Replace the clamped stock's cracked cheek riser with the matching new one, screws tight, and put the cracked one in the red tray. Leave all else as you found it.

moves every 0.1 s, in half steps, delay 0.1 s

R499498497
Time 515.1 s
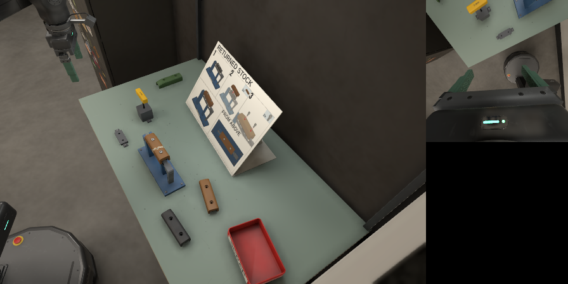C550 R399640434500600500519500402110e336575366

B504499500
B516497500
B531494500
B544492500
B553491500
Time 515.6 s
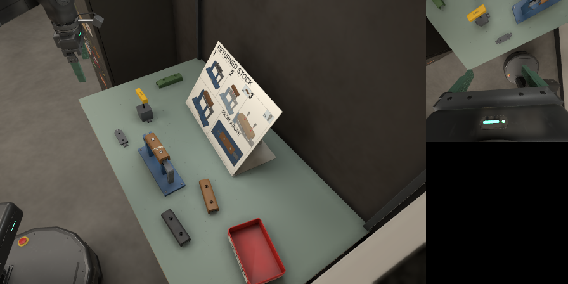C550 R407640433500600500519500402110e343575365

B556490500
B554490500
B548491500
B537493499
B523496499
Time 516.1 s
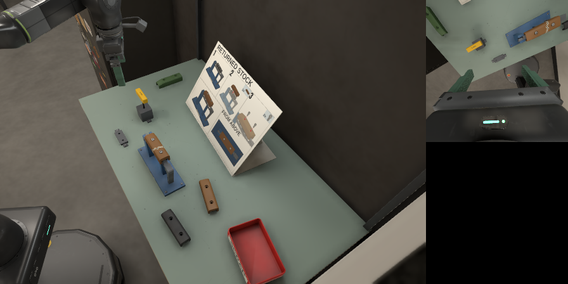C550 R437640430500600500519500402110e372575362

hold
hold
hold
hold
hold
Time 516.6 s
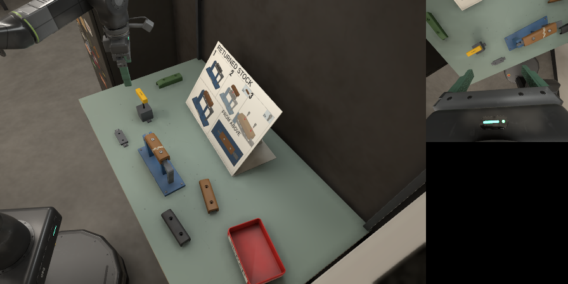C550 R440640430500600500519500402110e378575361

hold
hold
R496512521500494500500
R497526547500486500500
R495544570500480500500
R494556576500476500500
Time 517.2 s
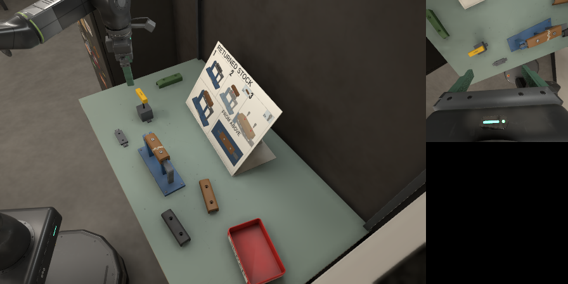C550 R440643435500600500524500403110e379577366

R493570573500474500500
R494578567503474499500
R497586552503474499500
R497588536500476500500
R499576518500484500500
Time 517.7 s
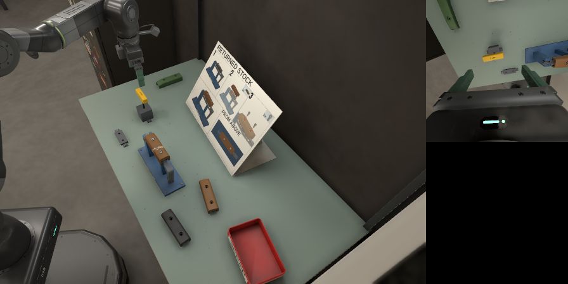C550 R439663454500600500546500411110e383588381

R499556506503490499500
R498530499
hold
R497498498500500500500
hold
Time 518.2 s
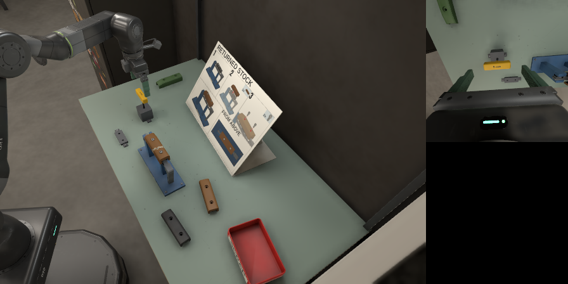C550 R439676456500600500554500416110e385592385

hold
R499498497
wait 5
R498496496
hold
hold
hold
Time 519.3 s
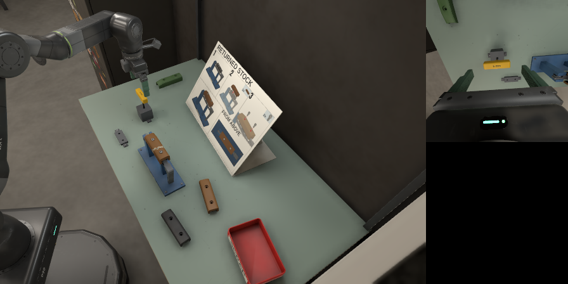C550 R438675456500600500554500416110e384591385

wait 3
R497524498497500501488
R495550497
R495566497
R496564495499500502500
R496556495
R498542496
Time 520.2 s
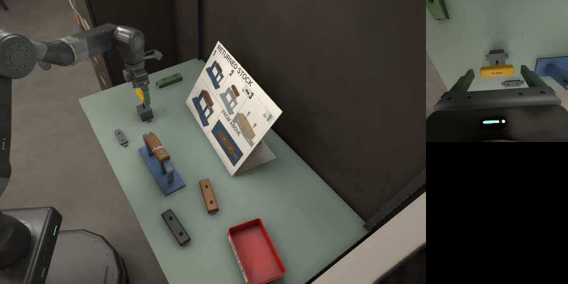C550 R438688456499600498554499416098e386595388

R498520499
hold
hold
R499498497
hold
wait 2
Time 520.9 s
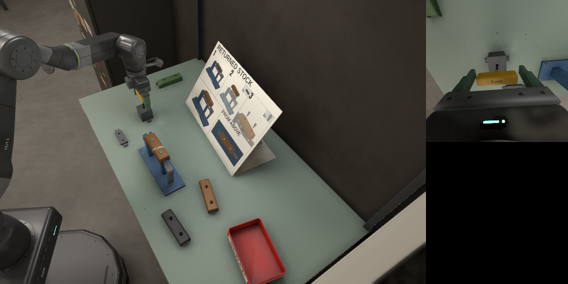C550 R438694456498600498554499416098e387597390

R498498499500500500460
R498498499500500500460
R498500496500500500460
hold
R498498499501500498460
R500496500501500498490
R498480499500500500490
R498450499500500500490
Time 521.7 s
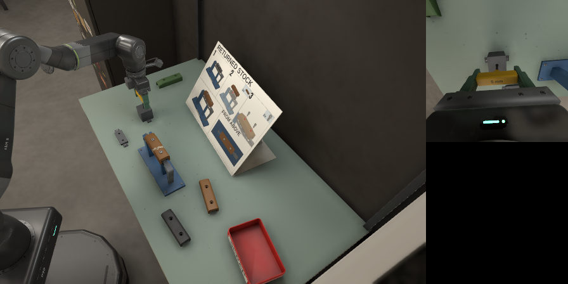C550 R437694456499600498554499416075e387597390

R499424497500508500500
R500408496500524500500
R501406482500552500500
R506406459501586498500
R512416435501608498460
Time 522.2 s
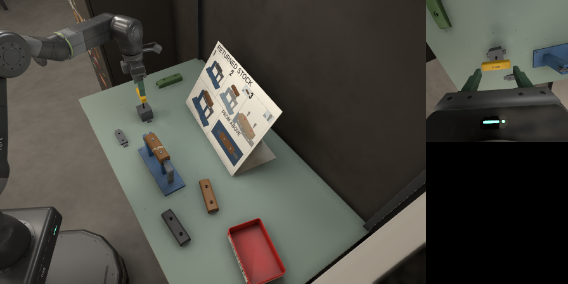C550 R438675454499600498536499407065e384591384

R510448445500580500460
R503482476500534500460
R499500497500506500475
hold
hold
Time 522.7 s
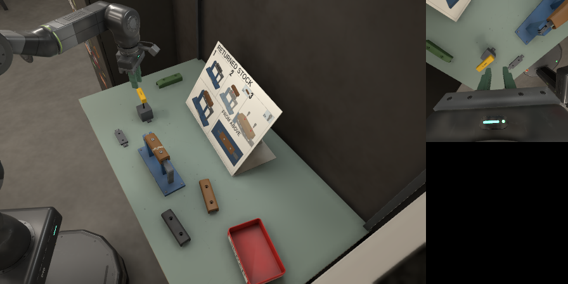C550 R440664445499600500482499402025e383584376

hold
hold
R495508520500478500540
R491520541501454498540
R489542552501434498540
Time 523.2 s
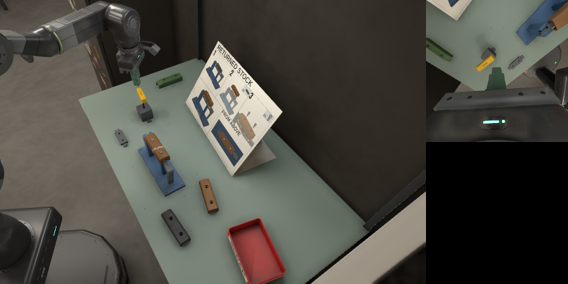C550 R439664447498600500488499401000e383585377

R491556546501426498540
R494558529501442498540
R497546510503466499540
R498524499502486501540
R499506497500496500523
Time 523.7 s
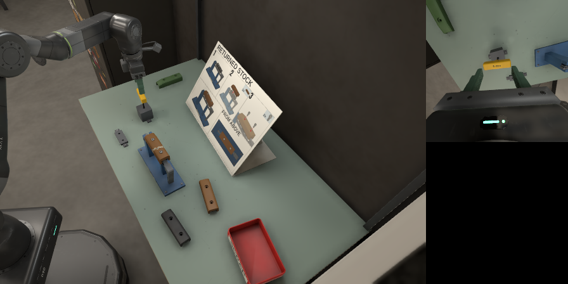C550 R438678457500600500540500408075e384592386

hold
R497498498
hold
hold
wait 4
R499520497497498501500
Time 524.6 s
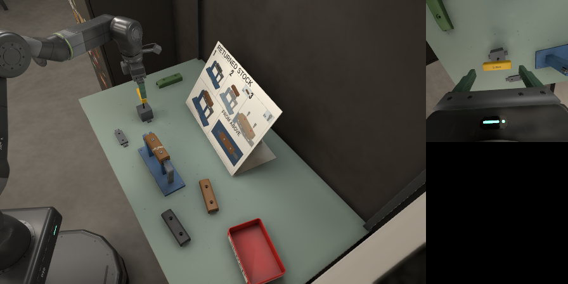C550 R438679457500600500541500409098e384592386

R499542497493498500500
R498554499493498500500
R498552496
R499546495
R499532495500500500500
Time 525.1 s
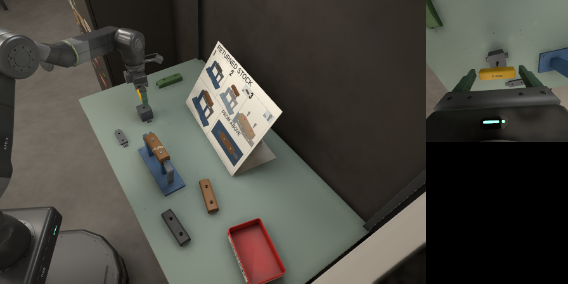C550 R437691456499600495542496410098e386596390

R498518496
hold
hold
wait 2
R500498500500500500460
R501498498500500500460
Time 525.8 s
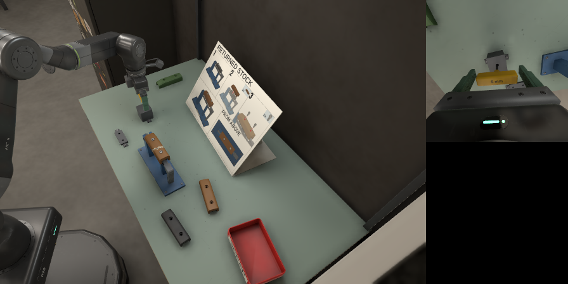C550 R437694456499600495543496410098e387598391

R499498497500500500460
R498498496500500500460
R497498498500500500490
R498498499500500500490
R498480499500500500490
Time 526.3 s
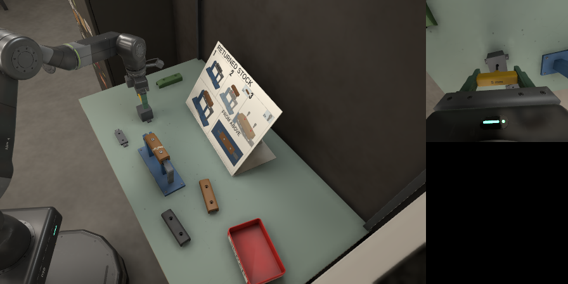C550 R438694456499600495542496410075e387598391

R499452497
R499426497500506500500
R499414497500518500500
R500406484500544500500
R505406461501580498500
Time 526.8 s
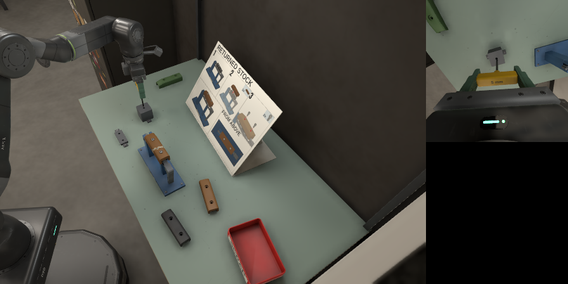C550 R438678456499600495533496406075e385594388

R511414436503604499500
R514428415503612499500
R517444403501612498500
R518458397499612497500
R519468395499612497500
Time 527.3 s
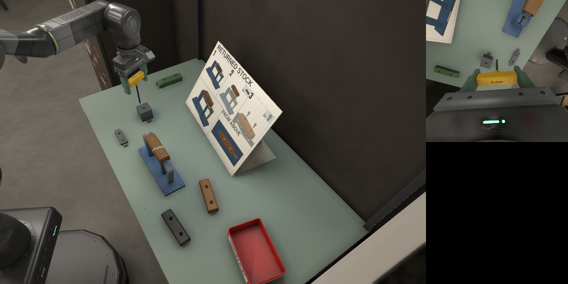C550 R441659435497600499440498420075e382581371

R520474393499612497500
R520480390499612497500
R521486389498614499500
R520490398498604499500
R516494416498584499500
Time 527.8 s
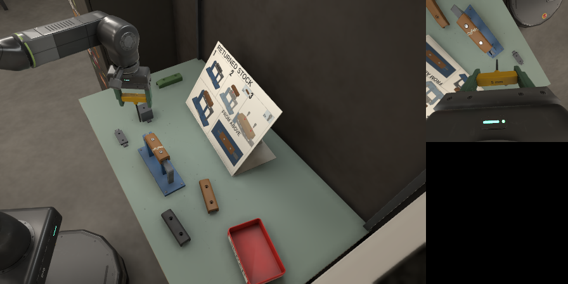C550 R447654406499600501401499513075e378571352

R509496442498556499500
R502496473498526499500
hold
hold
hold
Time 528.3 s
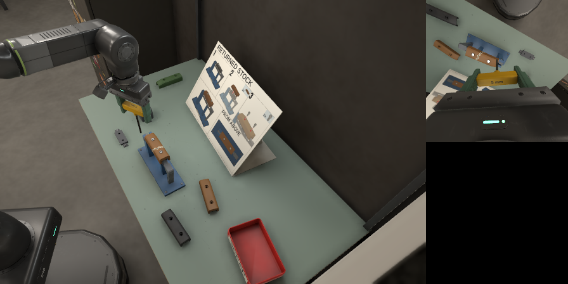C550 R449653397500600500411500546075e376569345

hold
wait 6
R525510494
R547520491
R545526492
R526522495
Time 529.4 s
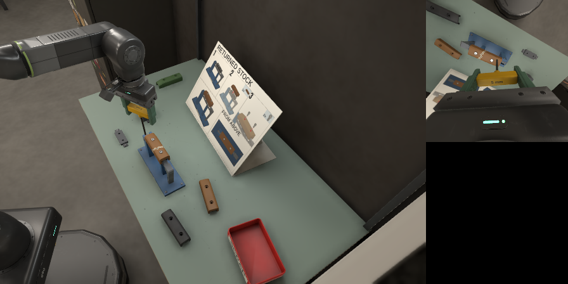C550 R454656396500600500411500546075e380571347

R509512496
hold
hold
hold
hold
R498502499
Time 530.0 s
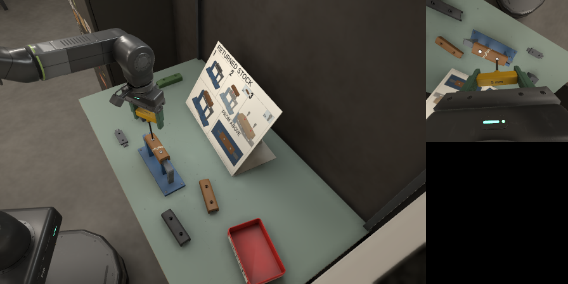C550 R458659395500600500411500546075e383572349

R498506499
R497510498
R498510496
R499506497
hold
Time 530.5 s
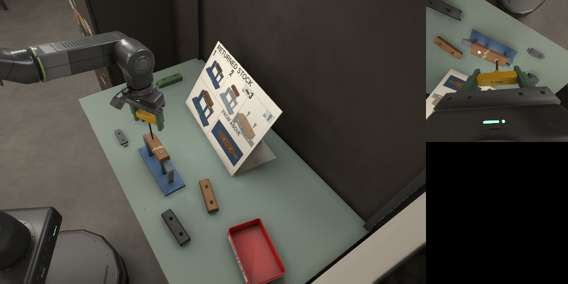C550 R458661396500600500411500546075e383572349

hold
R499502497500450500500
R499502497500402500500
R498502499500384500500
R498502499500382500500
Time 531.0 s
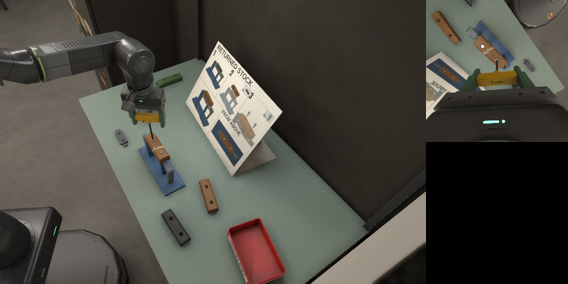C550 R458661396500600500400500502075e383572349

R499502497500380500500
R499502497500380500500
R499502497500382500500
R498502499500382500500
R498502499500380500500
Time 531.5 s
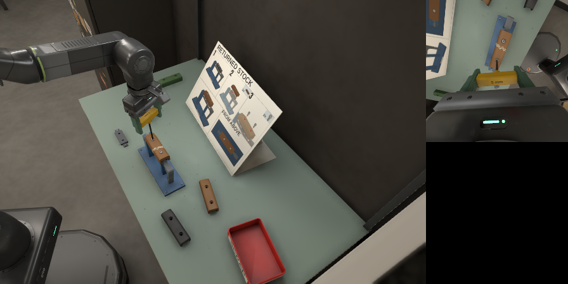C550 R458661396500600500454500411075e383572349

R498502499500380500500
R498502499500382500500
R498502499500382500500
R498502499500380500500
R498502499500380500500
